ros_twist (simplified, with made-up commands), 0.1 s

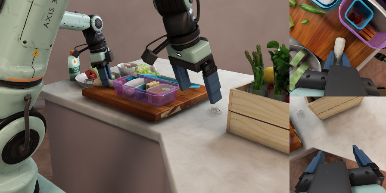R 406 -241 195, 36 -9 -93, -25 -97 -1, 94. L 597 308 59, 16 -15 -98, -86 -50 -7, 25. Camera -221 -660 443, 69 65 -33, 69 -73 0

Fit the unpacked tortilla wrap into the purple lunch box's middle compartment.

right_twist: {linear: {x: 0.000, y: 0.000, z: 0.000}, angular: {x: 0.00, y: 0.00, z: 0.00}}
right_gripper: {position: 0.094}
left_twist: {linear: {x: -0.007, y: -0.010, z: 0.091}, angular: {x: 0.00, y: 0.00, z: 0.00}}
left_gripper: {position: 0.023}
